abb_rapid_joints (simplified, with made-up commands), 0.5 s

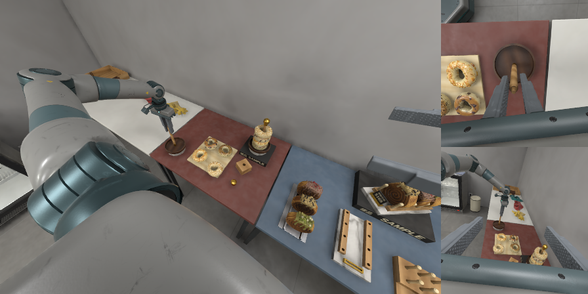R joints 53 41 -18 136 -75 66 -8, 431 -60 624, 8 96 -28, 99 -5 12, 128. L joints 18 89 -43 90 -91 64 -166, 410 698 181, 0 0 -100, -23 97 0, 24. Torso joints 889. Base. Camera 113 51 809, 48 41 -77, 64 -77 0
T_ROB_R: MoveAbsJ [53.4,41.3,-18.0,136.3,-74.7,66.1,-8.1], v10, fine, tool0;
T_ROB_R: g_MoveTo 128.0;
T_ROB_L: MoveAbsJ [17.8,89.3,-43.0,90.0,-90.7,64.4,-166.2], v10, fine, tool0;
T_ROB_L: g_MoveTo 23.9;
Set_torso [889.2];
Set_base [0.0,0.0,0.0];

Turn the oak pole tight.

T_ROB_L: MoveAbsJ [17.3,89.4,-42.7,90.2,-90.8,64.4,-108.3], v10, fine, tool0;
Set_base [-0.1,-0.2,0.0];
